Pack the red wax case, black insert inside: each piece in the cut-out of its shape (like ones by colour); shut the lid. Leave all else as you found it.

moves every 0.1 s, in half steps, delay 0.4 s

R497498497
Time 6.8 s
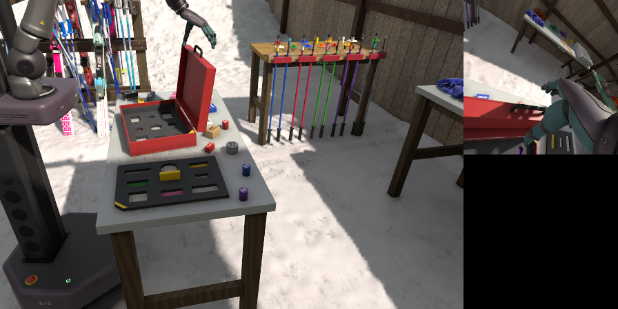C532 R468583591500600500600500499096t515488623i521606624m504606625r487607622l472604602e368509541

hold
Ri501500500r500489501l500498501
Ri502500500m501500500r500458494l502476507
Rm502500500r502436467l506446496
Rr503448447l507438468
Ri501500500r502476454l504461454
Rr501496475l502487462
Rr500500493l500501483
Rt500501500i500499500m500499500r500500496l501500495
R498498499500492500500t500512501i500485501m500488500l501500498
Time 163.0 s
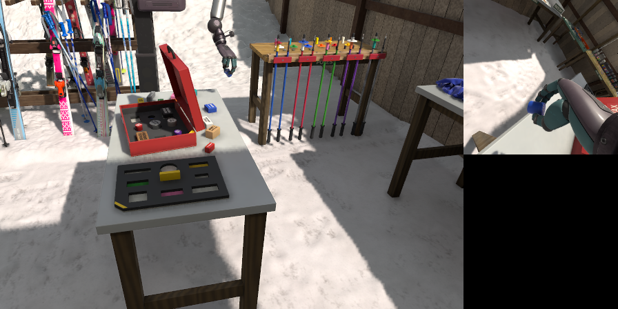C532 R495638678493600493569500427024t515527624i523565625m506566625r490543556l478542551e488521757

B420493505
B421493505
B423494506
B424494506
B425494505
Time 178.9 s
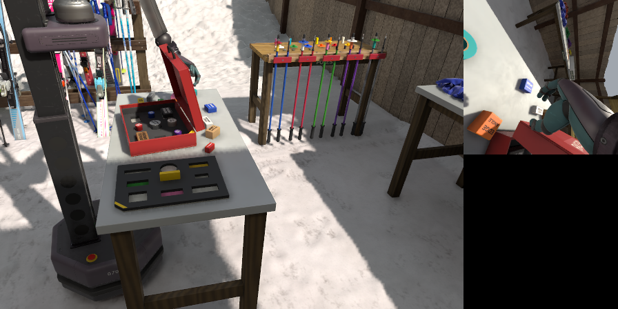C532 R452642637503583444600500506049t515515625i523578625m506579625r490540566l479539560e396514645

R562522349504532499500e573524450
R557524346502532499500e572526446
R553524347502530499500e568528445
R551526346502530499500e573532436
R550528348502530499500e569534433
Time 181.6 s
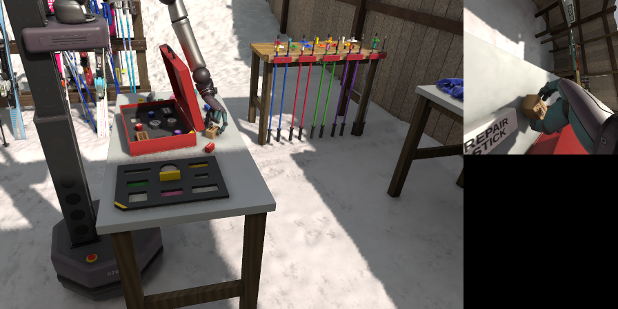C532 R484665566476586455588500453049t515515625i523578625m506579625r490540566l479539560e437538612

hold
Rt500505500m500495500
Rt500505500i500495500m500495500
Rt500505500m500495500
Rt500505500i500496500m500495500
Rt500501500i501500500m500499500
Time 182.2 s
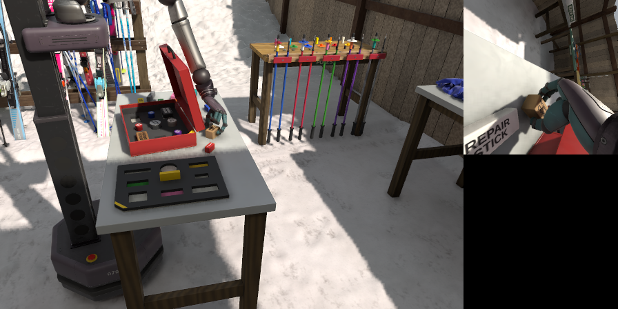C532 R484666566476586455588500453042t515518625i523575625m506575625r490540566l479539560e437539612

Rt500509498i500497499m500497498r500500499l500500499
Rt501517496i499493498m500493497r500500497l500500497
Rt501521494i499490497m500490496l501500497
R498496499i499490498m500490497r500500497
R498484499i499489498m500489497r500500497l501501497
R497466503t502520495e495472511
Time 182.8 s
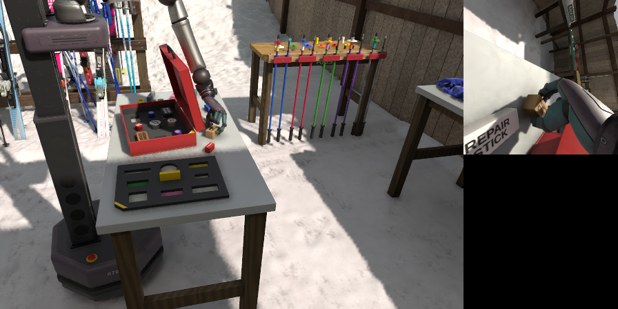C532 R484666566476586455588500453034t515522625i524571625m506571625r490540566l479539559e437539612

R494452515500496500500r500500497
R489442530500494500500i499490498r500500497l500500498
R480438561500488500500
R473438588500482500500m499490497r499501497l500500498e454440558
R462444616500476500500e441442568
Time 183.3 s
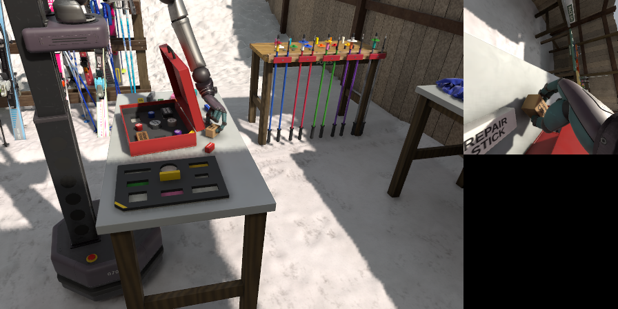C532 R484663567477586455588500453033t515523624i524570625m507570625r491540561l479540555e437537612

R457450633500474500500e431448572
R454460643500472500500r500501499l500501499e428456569
R453468647500472500500e430462561
R451474648500470500500e429468557
R448478650502470501500r500501499l500501499e433478551
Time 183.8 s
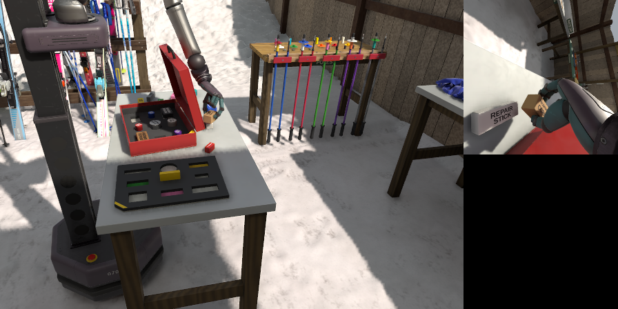C532 R481653578480586454592500461033t515523624i524571625m506570625r490541558l479540552e430526621

R443480648500470500500e432478547
R439482647500470500500e433482543
R432482643500470500500e430482542
R423484636500468500500e428488542
R409484628502470501500e422484540
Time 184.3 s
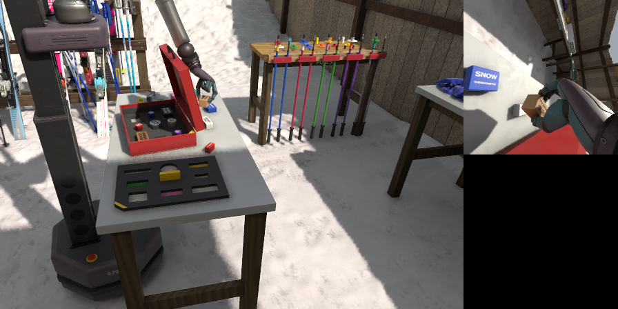C532 R472647609490586451598500480033t515523624i524571625m506570625r490542556l478541551e417519633

R396486616500470500500e416484538
R377490594502472501500e408484538
R362494568500476500500e400484536
R351496534500480500500e396478530
R348496502500482500500e393480525
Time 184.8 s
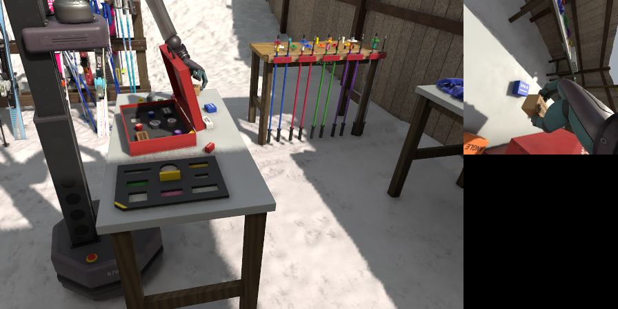C532 R458644635500586450600500500033t515523624i524571625m506570625r490542556l478542551e403516641

R353496462500486500500e388476520
R364496431499490502500e392482514
R378494402499494502500
R392494385499496502500
R402498372500496500500
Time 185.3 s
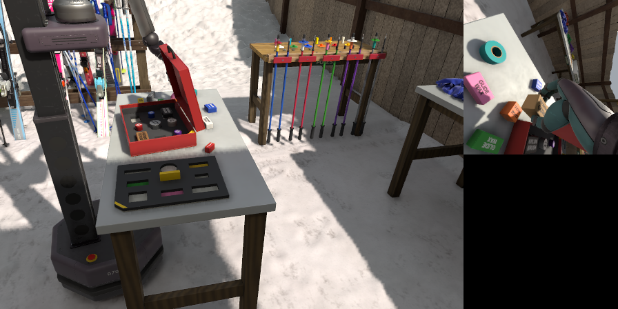C532 R433643646508586450599499515033t515523624i524571625m506570625r490542556l478542551e385512648

R409502368500496500500e387522503
R415512363500492500500e366544501
R421522363500488500500
R431538364500482500500
R446552370500478500500
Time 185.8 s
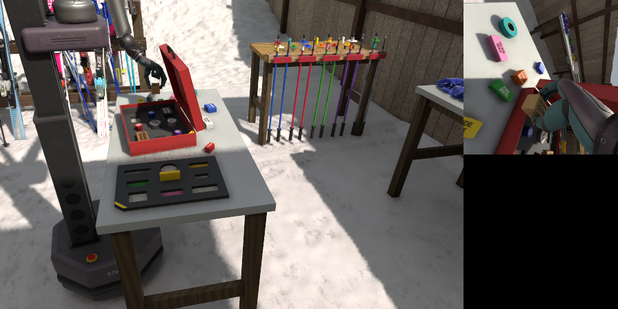C532 R410643628510587451598500520033t515523624i524571625m506570625r490542556l478542551e364510650

R459560388500480500500
R471562413500484500500
R483558445500490500500
R490550468
R496536486
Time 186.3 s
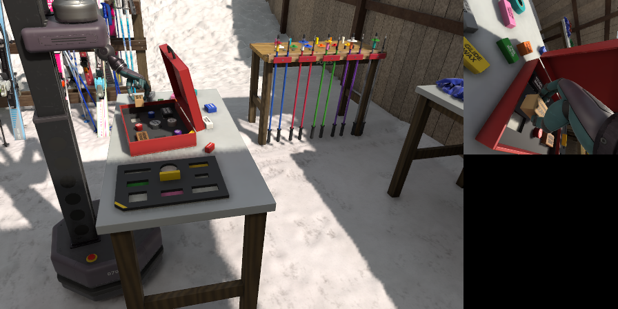C532 R397649603515587452595500530033t515523624i524571625m506570625r490542556l478542551e337524649

hold
hold
hold
hold
hold
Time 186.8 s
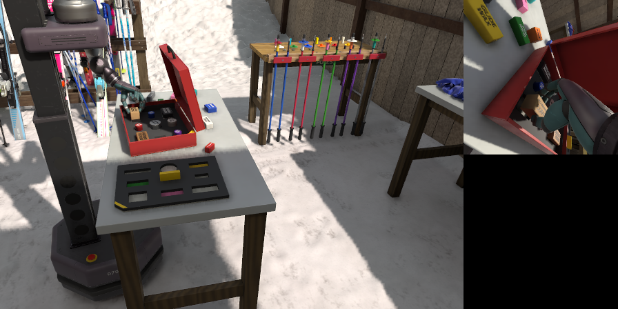C532 R394658594518586453593500536033t515523624i524571625m506570625r490542556l478542551e328541646

hold
R503508497502496501500
R504516495504494501500t503520495i498489497r499501500
R504524495
R504526495
R502520499
hold
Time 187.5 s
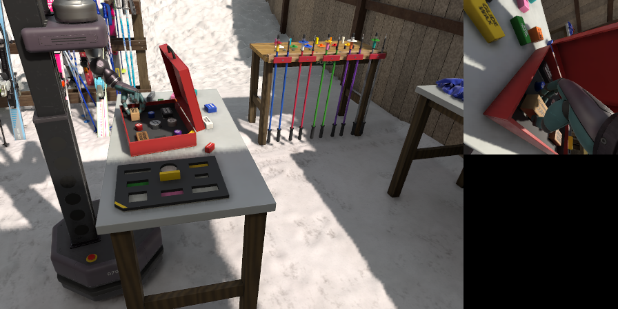C532 R394659594518586453593500536033t515523624i524571625m506570625r490542556l478542551e329542646

hold
hold
R501500498501500498500
hold
Rt500520495m500491497
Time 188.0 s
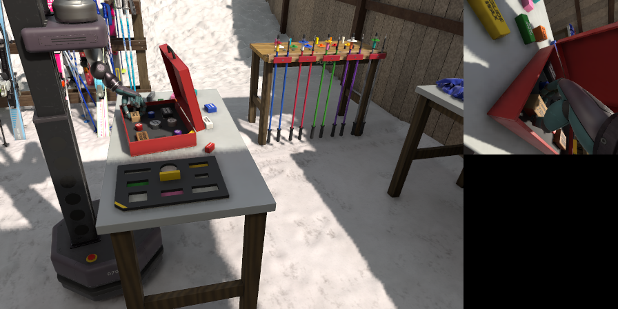C532 R394663594519587455592500538032t517522624i523570625m506570625r489543556l478542551e329547646

hold
hold
Rt501515497i500492499m500493498
R501498498t500505499i500497499m500498499
R501496498t500499500i500501500m500501500
R501492498t500497500i499503500m500503500
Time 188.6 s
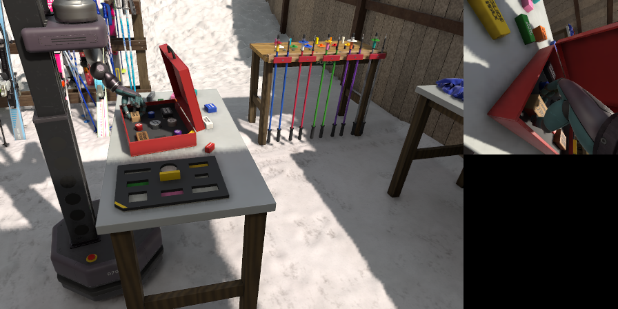C532 R394663594520587455592499538032t516522624i523570625m506570625r489543556l478542551e328547645

R501484498t500495500i499505500m500505500e492488498
R502474501t500491500i500511500m500511500r500498503l500498504
R506464508500502500500t500493500i501508500m500508500r501497504l500499503
R510456522500506500500r500498506l501498506
R524450547500512500500t499499500i501500500
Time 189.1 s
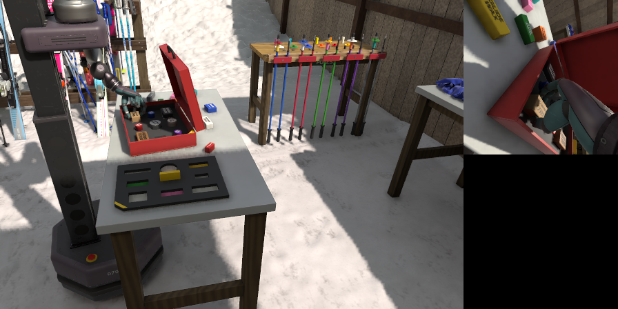C532 R394663594520587455592499538037t516520624i523572625m506572625r489543556l478542551e328547645

R537446573500518500500r500500502l500500503
R549448597500522500500r500500502l500500502
R556450616499524502500r500500502
R561458626499522502500r500500502l501499502
R569464630499518502500r500500502l501500501
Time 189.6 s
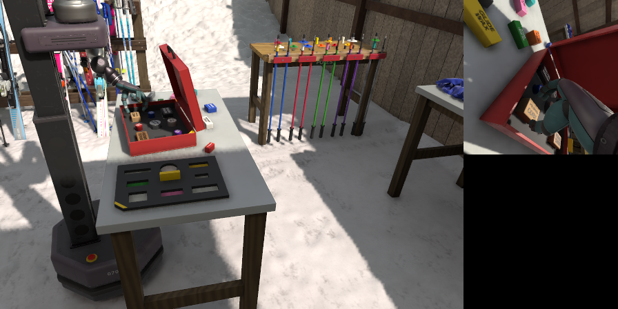C532 R395658596519587455593499537053t516512624i523581625m506581625r490540561l478540555e329539646

R573474627498514501500r500500502l501500501
R581482623498512499500e635454500
R587498609498516499500e626484497
R595512590500518500500
R600526564499522502500
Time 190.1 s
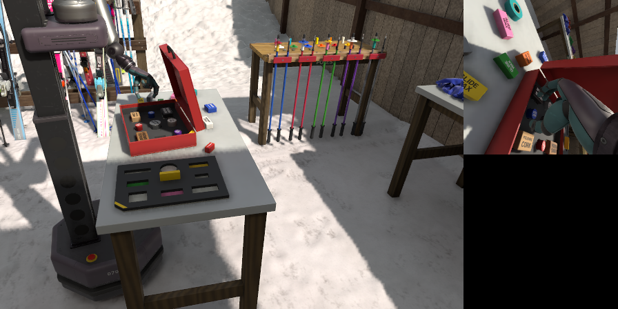C532 R404649615512587453597499524053t515512625i524581625m506581625r490540564l478539559e349519651

R602538544499522502500
R588544526500520500500
R566546515500514500500
R540544505e534552497
R520542502500504500500
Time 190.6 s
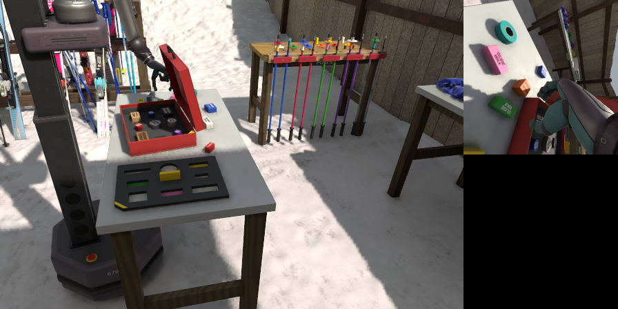C532 R421648638506587451599500512053t515512625i524581625m506581625r490540566l479539559e374515651

R508530500
hold
hold
hold
hold
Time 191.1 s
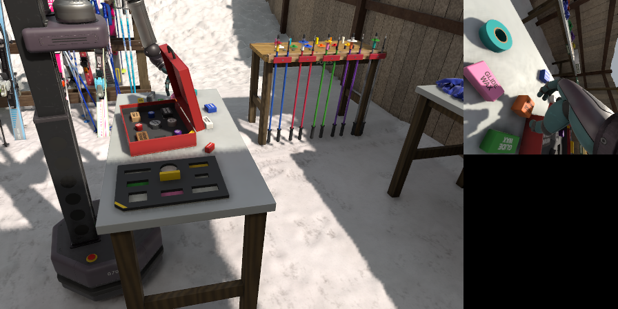C532 R434657642501586449600500502053t515512625i524581625m506581625r490540566l479539559e387525649

hold
hold
hold
hold
R497498495
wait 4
R499512498500496500500
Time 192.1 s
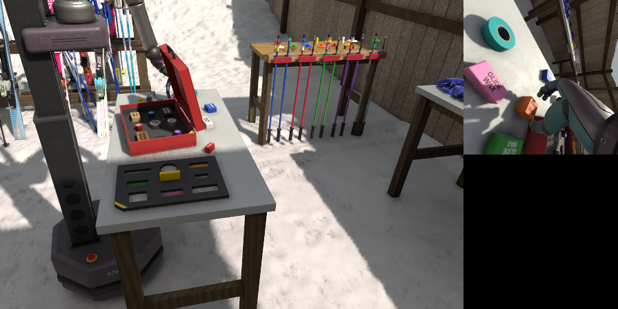C532 R434659642501586450600500502053t515512625i524581625m506581625r490540566l479539559e388527649

R499526498500494500500
R497538497500490500500
R497540497502490501500
R497530497
hold
R499506498501498498500
hold
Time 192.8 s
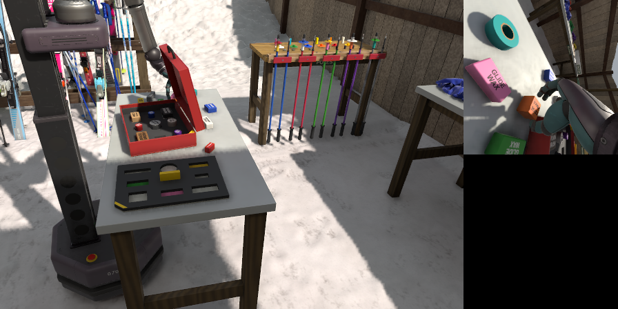C532 R434662642502586450600500504053t515512625i524581625m506581625r490540566l479539559e387530650

hold
hold
Rt500505500i500495500m500495500
hold
Rt500505500i500495500m500495500
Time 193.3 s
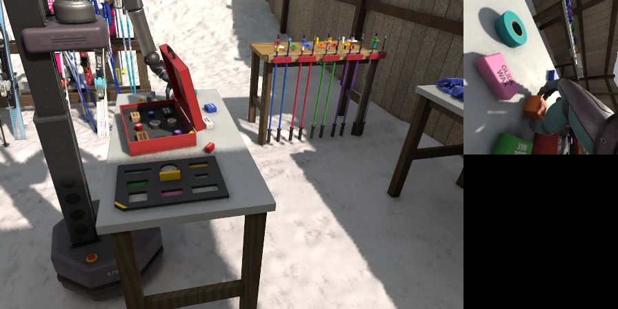C532 R434666642504587450600500508053t515512625i524581625m506581625r490540566l479539559e386534650

Rt500504500i500495500m500495500
Rt500504500i500495500m500495500
Rt500504500i500495500m500495500
Rt500500499i499500500m500498500
Rt501508499i499497500m500497499r500500499
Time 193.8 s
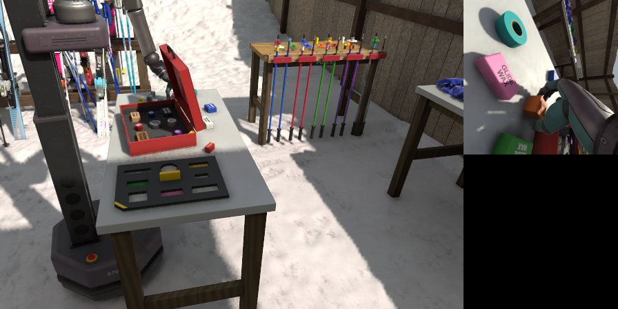C532 R434666642504587450600500508044t515517625i524576625m506576625r490540566l479539559e386534650

Rt501516497i499494499m500494498r500500497l500500498
Rt502522496i499490498m500491497
Rr500500497l501500497
Rt501521495i499488497m500489496r500500497e511500497
Rl501501498e525496493
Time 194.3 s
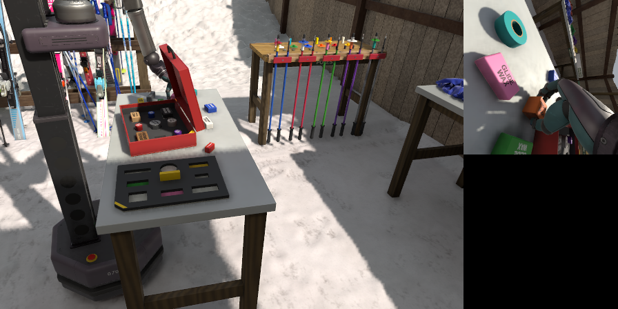C532 R434666641504587450600500508040t515518624i523573626m506572626r490540566l479539559e386534650

R501496498m500490497r500500497l500500498e539494488
R498480499i499489498l500500498
R499458498m499490497r500501497l500500498
R488432497
R481414494r500501498l500501498
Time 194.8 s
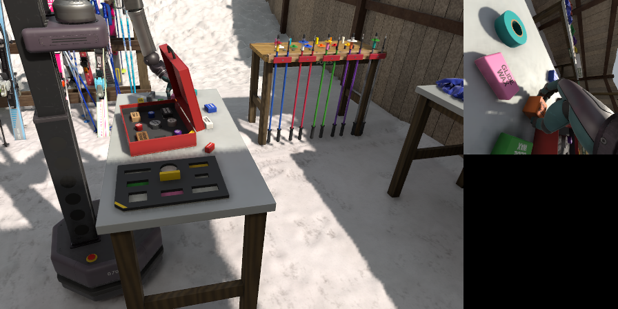C532 R434666641504586450600500508037t515520624i524572625m507572625r490540562l479539556e387534650

R463408491500502500500
R446414486500504500500r500501498l500501498
R420432481499508502500e459430498
R397452474499510502500e449448502
R389470466500510500500r499501499l500501499
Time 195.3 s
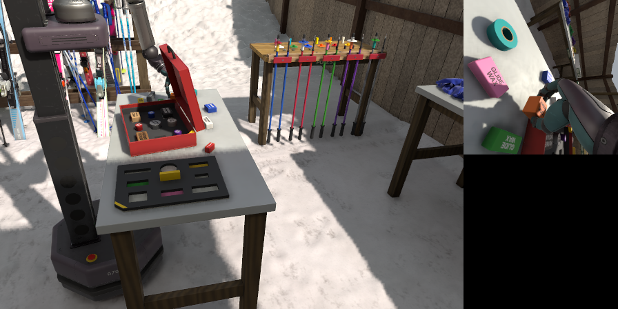C532 R433658641504587450600500508037t515520624i524572626m506572625r490541558l479540553e390525649

R394484455500510500500
R419492435500510500500
R448494414500510500500
R486492392500508500500e483494501
R516490373500508500500e489498501
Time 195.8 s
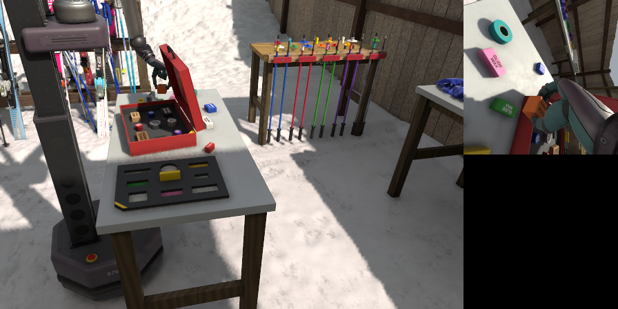C532 R416645638502587450600500503037t515520624i524572626m506572625r490542556l478541551e383512648

R543488365e498504501
R561486361498506501500e503512503
R573486363
R579486365
R579488365500500500500
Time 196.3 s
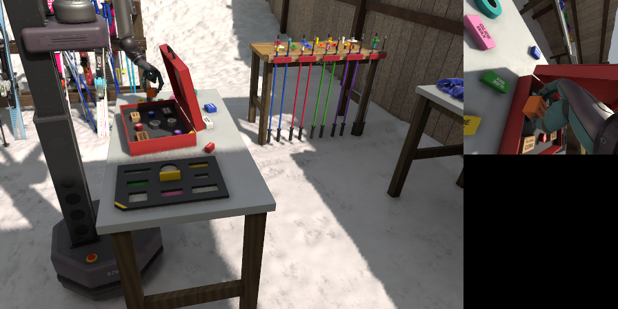C532 R410644620499587451600500498037t515520624i524572626m506572625r489542556l478542551e377510649

R575490362500498500500e541556502
R568494357500494500500e594552485
R559500355500490500500e644550463
R543510358500482500500e659560448
R524522367502474501500
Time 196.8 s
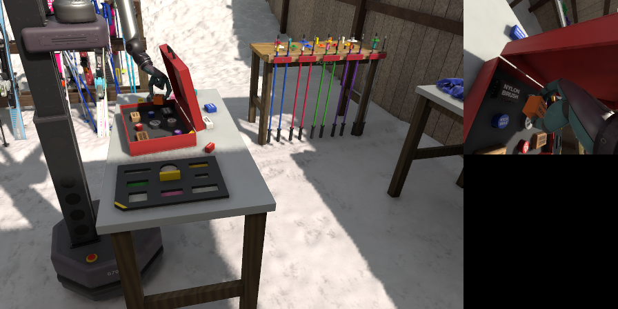C532 R424642595498587450600500496037t515520624i524572626m506572625r489542556l478542551e378515650

R502532378502464501500
R485538387502458501500
R476538402502458501500
R476536418502460501500
R480538440502466501500
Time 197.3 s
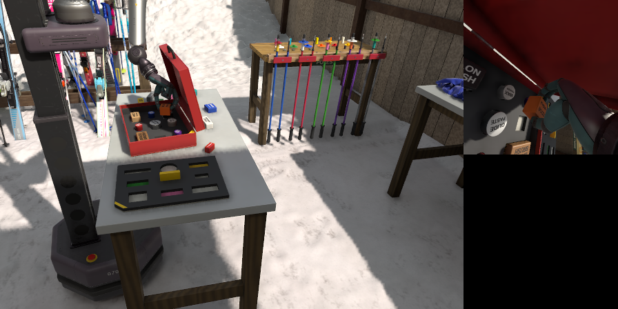C532 R434643571502586449600500503037t515520624i524572626m506572625r489542556l478542551e401526644

R483542458502474501500
R489550472502482501500
R492554483
R496544491
hold
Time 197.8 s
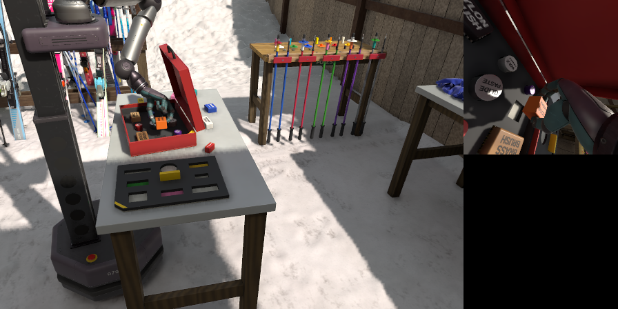C532 R431650552515586452595500530037t515520624i524572626m506572625r489542556l478542551e413551635

hold
R499504498
hold
hold
hold
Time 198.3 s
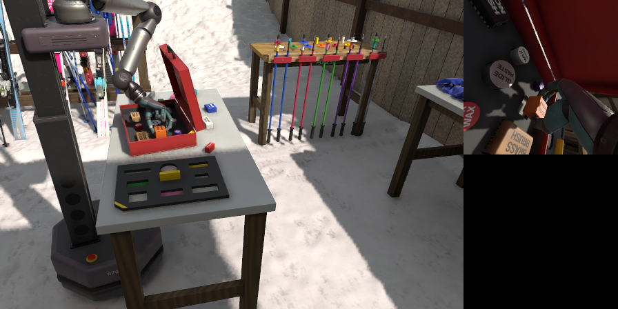C532 R431658550518587453593500536037t515520624i524572626m506572625r489542556l478542551e413563631

R498508499501498498500
R498516499
R498524499503498497500
R499526498e509516484
R499520498e513510485
R499512498500500500500
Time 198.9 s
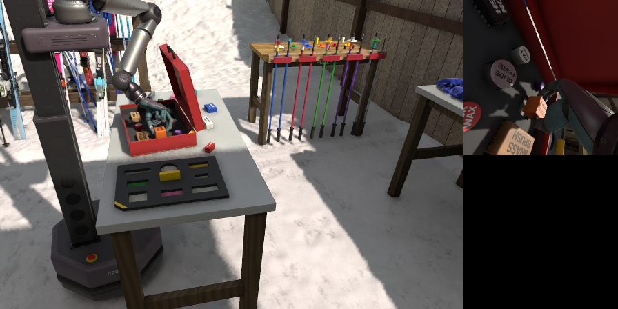C532 R431659550518587453593500536037t515520624i524572626m506572625r489542556l478542551e413563631

hold
hold
hold
R499498498t500515497i499492498m500492498
R499496498t500505499i500497499m500497499
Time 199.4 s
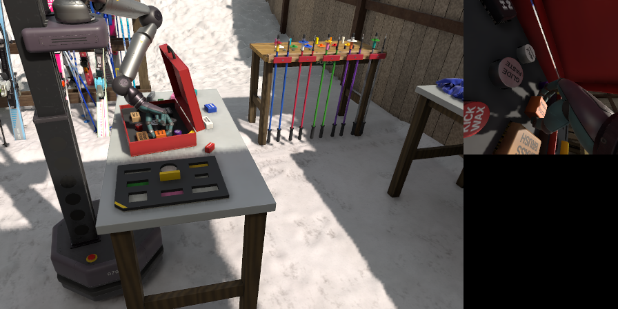C532 R431663550520587454593498537037t515520624i524572626m506572625r489542556l478542551e414566628

Rt500499500i500501500m500501500
R499492498t500497500i500503500m500503500
R501482498t500496500i500505500m500505500
R501470496500502500500t500495500i500507500m500506500r500500503l501498504
R502458486502510501500t500497500i500505500r500499503l500499503
R504452472503520503500t500499500i500502500m500502500r500498507l501498506
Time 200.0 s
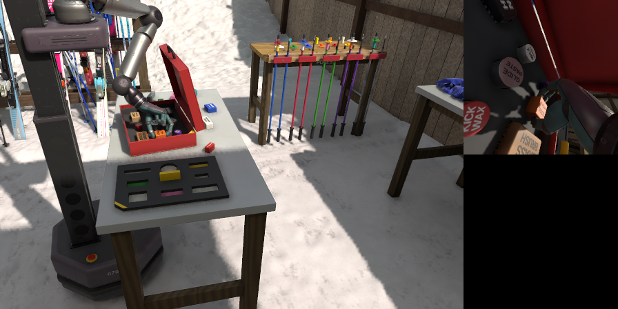C532 R430663550519587454593499537039t515519624i524572625m506572625r489542556l478542551e414566628

R508450457505534506500r500500504
R512450445507542506500r500499503l500500503
R514454437508548509500r500500502l500500502
R513458433508552507500r500500502
R514462429510554509500r500500502
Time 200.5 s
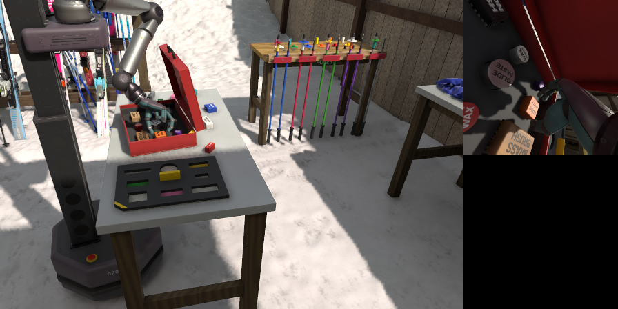C532 R431658549517587454594499534050t515514624i524579625m506579625r490541559l478540554e416562629

R513466425510554507500r500500502l501500501
R516468423514552508500l501500501
R517472420516550509500
R521474414520550510500r500500501
R520478410522548511500
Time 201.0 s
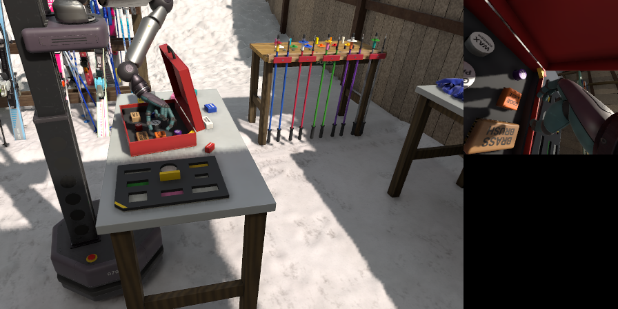C532 R433650538499590456600503504050t514514624i524579625m506579625r490541564l478540558e429547621

R523482405524546509500e554402335
R525488401527546508500e540402318
R526492397527546508500e522406302
R526496395527546506500e502412290
R528498396526546503500e483420293
